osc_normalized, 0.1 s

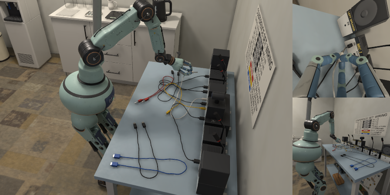R 518 363 73, 80 27 -53, 53 -74 42, 5, tips 0 -13 145, 4 2 141, -11 9 146. Base. Camera 596 -1158 1027, -20 76 -62, 97 25 0

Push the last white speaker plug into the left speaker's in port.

[0.032, 0.103, -0.012, 0.007, -0.006, -0.085, 1.00, 0.000, 0.000, 0.000, 0.000, 0.000, 0.000, 0.000, 0.000, 0.000, 0.000, 0.000, 0.000]
